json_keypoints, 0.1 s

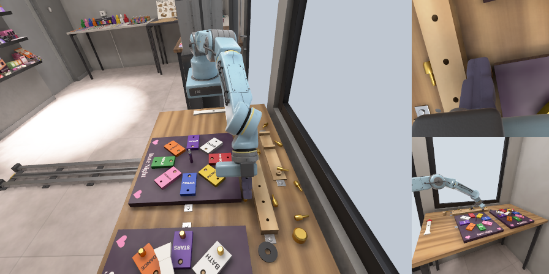R 864 102 23, 54 -2 -84, -4 -100 0, 0. Base. Camera 1169 35 471, -78 -6 -62, 1 99 -10
{"arm": {"points": [798.7, 104.7, 123.6, 864.4, 112.5, 23.0, 863.7, 92.5, 22.9]}, "base": [0.0, 0.0, 0.000]}

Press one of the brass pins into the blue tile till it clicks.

{"arm": {"points": [798.9, 105.4, 122.1, 864.6, 113.2, 21.5, 863.9, 93.2, 21.5]}}
